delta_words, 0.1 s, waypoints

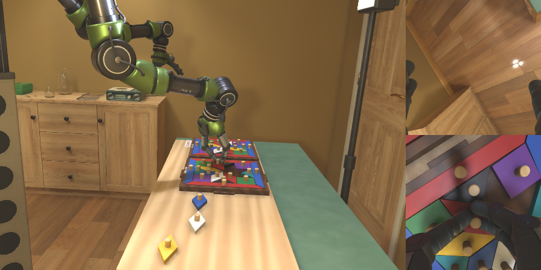R 66 368 1111, 26 96 8, 85 -19 -49, 3, tips 0 -10 145, 12 6 146, -12 14 146. L -152 171 1658, 33 88 34, -62 48 -63, 126, tips 0 75 145, 12 -74 147, -12 -74 147. Base. Camera 427, 1 25 97, 100 -4 0

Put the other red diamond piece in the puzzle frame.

R left 1 down 7 near 1 close 3t500503499i500499500m500495498 L near 1 tipaway 0 B500500500
